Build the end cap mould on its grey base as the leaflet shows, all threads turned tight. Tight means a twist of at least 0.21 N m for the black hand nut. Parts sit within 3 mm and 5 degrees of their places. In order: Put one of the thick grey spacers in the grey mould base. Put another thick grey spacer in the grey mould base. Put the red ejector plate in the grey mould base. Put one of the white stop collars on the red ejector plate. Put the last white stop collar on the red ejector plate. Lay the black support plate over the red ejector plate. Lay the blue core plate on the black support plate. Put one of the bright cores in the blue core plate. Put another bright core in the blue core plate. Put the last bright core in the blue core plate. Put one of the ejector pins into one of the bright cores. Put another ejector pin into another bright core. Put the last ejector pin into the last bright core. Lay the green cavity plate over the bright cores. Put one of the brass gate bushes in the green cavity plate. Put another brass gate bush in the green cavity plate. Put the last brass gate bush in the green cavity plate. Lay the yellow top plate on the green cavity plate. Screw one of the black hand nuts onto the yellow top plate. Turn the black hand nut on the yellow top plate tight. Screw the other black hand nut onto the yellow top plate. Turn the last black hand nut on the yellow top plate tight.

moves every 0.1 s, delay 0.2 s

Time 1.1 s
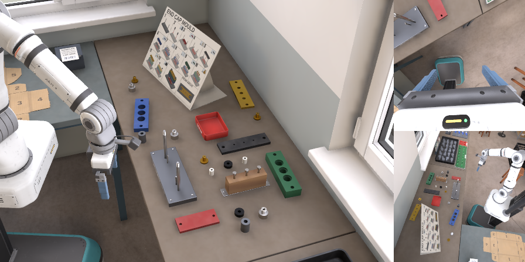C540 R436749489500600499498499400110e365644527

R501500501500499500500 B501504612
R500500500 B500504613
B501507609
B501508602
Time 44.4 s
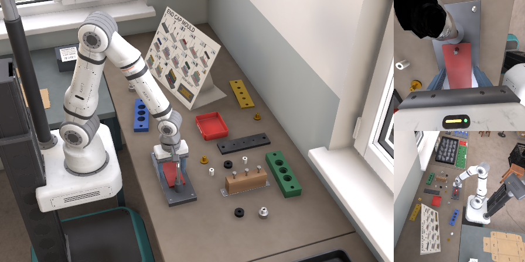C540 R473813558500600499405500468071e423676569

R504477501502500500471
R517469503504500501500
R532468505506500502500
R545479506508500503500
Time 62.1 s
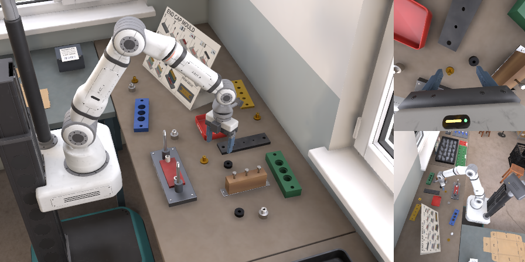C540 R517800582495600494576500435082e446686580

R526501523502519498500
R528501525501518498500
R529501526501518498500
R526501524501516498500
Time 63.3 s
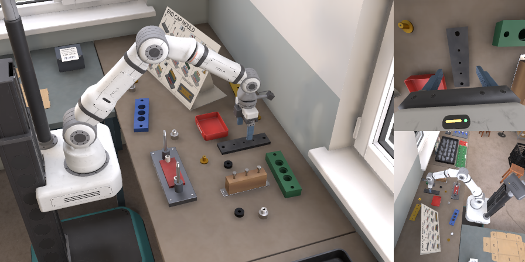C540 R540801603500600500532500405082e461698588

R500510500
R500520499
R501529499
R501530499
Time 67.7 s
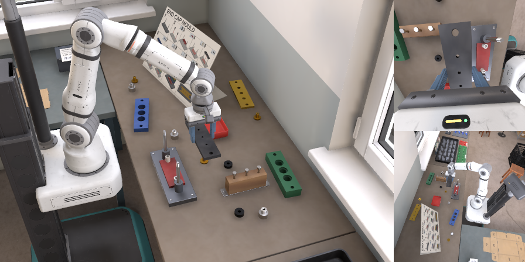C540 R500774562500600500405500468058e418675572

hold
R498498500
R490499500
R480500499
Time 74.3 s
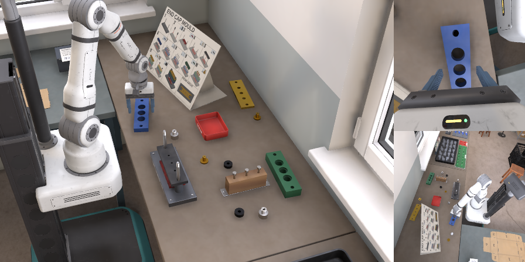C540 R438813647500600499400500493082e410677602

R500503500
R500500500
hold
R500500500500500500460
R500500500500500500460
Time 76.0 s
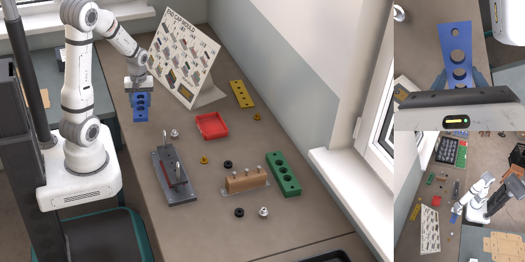C540 R439800645500600500400500490058e406674594

R505465460500497500500
R506475453500497500500
R507482449499496500500
R507489447499496500500
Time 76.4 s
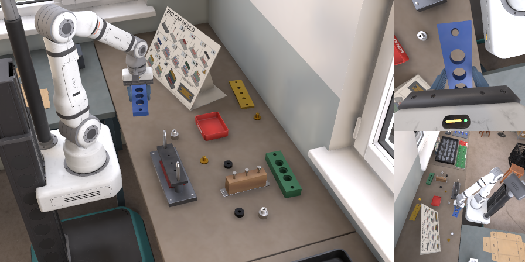C540 R440784630500600501401500486058e393672574

R507492446500497500500
R506494445500497500500
R506495445499496500500
R507495445499496499500
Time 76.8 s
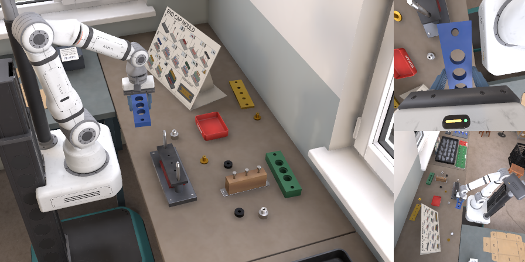C540 R443779607500600501402500481058e378674564

R508494445499497499500
R508494445499497500500
R507494445499497500500
R507494445499497500500
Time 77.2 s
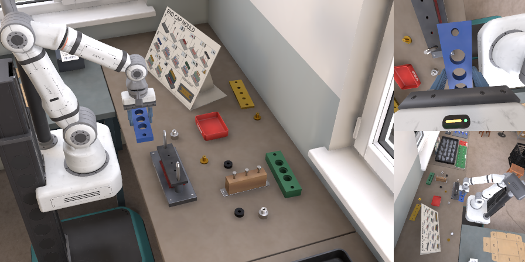C540 R446777584500600501403500475058e365676569

R507494448499497500500
R505497466
R502498486
hold
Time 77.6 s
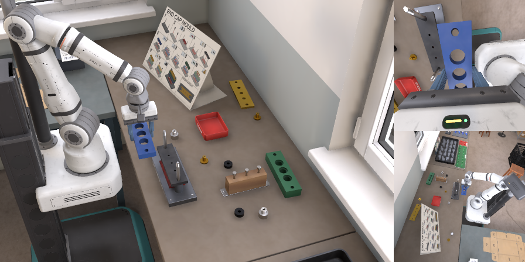C540 R449776563500600501404500471058e367676580

R501499500
hold
hold
R511499503
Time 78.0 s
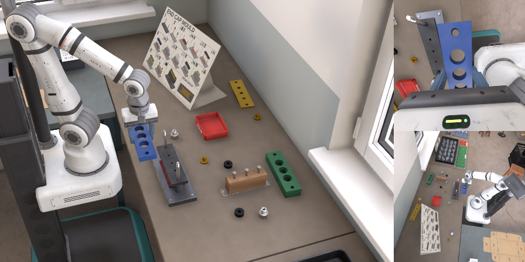C540 R449776562500600500404500471058e368675581

R522500506
R532502509500499500500
R535502511
R536502511499499499500
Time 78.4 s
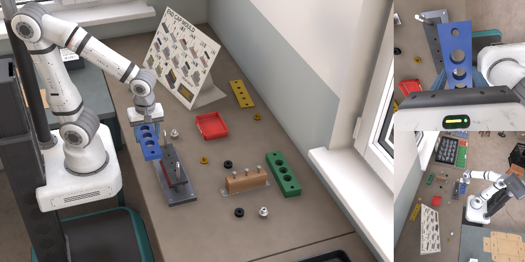C540 R453776563500600500404499471058e373674579

R534503510
R525505508
R515507505
R506508502
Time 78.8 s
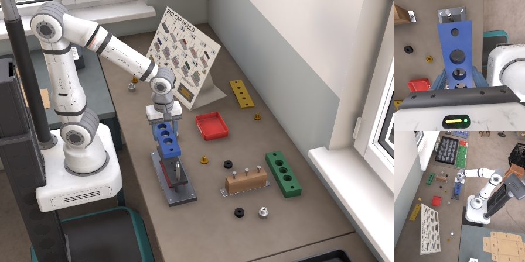C540 R470778568500600499405500470058e388672576

R501509500
hold
hold
hold
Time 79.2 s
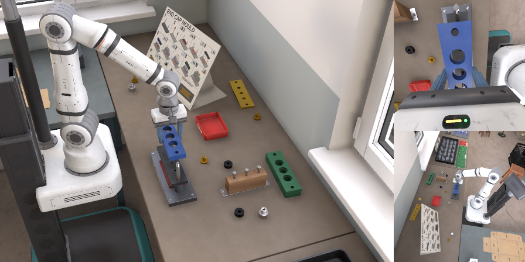C540 R472782569500600499405500470058e395672575

hold
R500505500
R500513500
R500520500
R500524499
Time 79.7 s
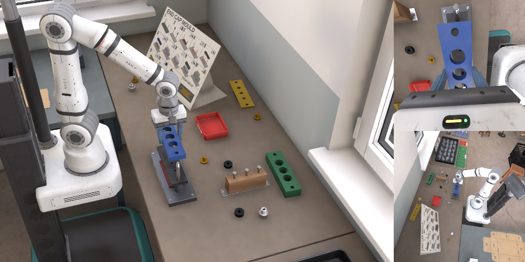C540 R472783569501600499405500470058e396672575

R499528499
R499528500
R500521500
R500513500
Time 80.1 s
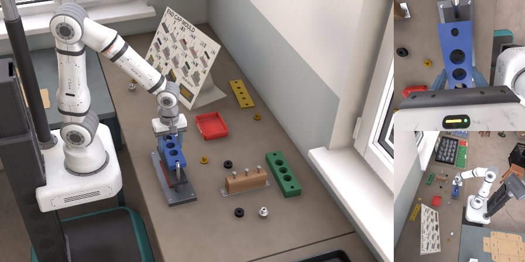C540 R472794568500600499405500470058e404672575

R500506500
R499505500
hold
hold
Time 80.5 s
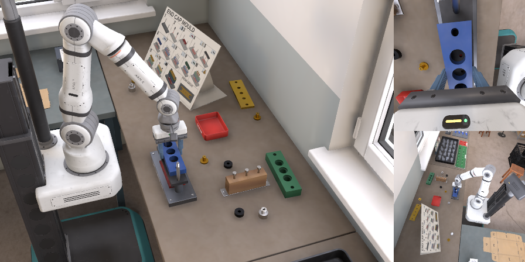C540 R472799569501600499405500470058e409673574

R496501501
R493495501
R493483501
R497469501
R500458500
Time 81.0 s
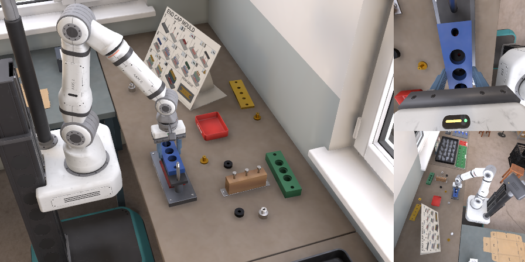C540 R470798569500600499405500470058e407673574

R502454500
R509457498
R518465496
R531480492501499500500
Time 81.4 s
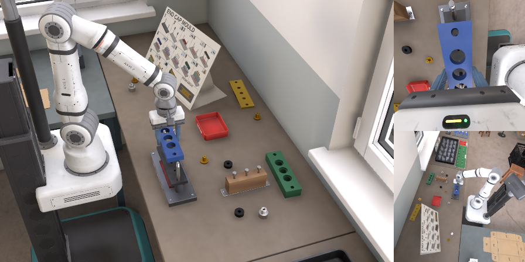C540 R471782569501600499405500470058e394672575

R540493489
R545501488
R544502489500500500500
R538501491500499500500
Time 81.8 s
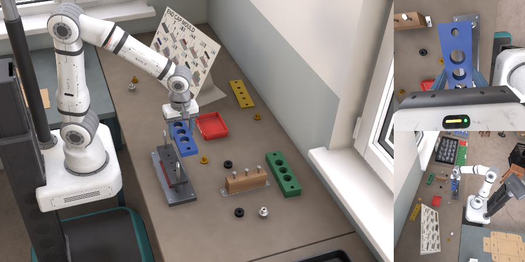C540 R485775565500600500405500469058e401672575

R529501492
R516500495
hold
hold
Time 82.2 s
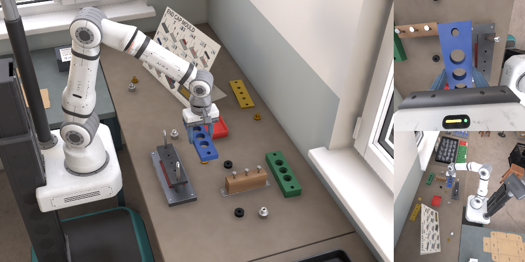C540 R499776561500600500405500468058e417675572

hold
R490498500
R479498499
R469498497
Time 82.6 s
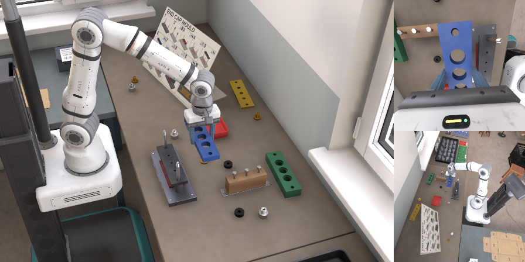C540 R499776561500600500405500468058e418675572

R465499497
R463499497499500500500
R463499497
R468501497
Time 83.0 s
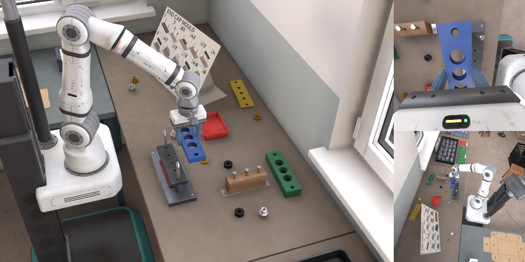C540 R486776560500600500405500468058e408673573

R474503498
R485505499
R493507500
R499509500
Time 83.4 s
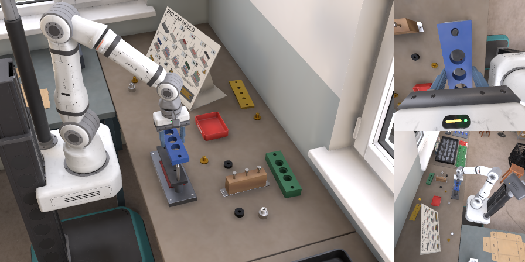C540 R474778559500600499405500468058e396672575

R500510500
hold
hold
R500498500
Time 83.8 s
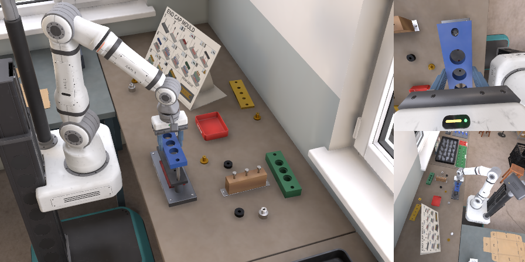C540 R473782559500600499405500468058e397672575

hold
R500500500
R500505500
R500512500500501500500
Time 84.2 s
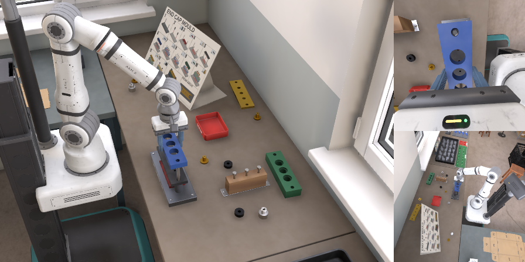C540 R473782559500600499405500468058e397672575

R500520499
R500525499
R500526500
R499525500
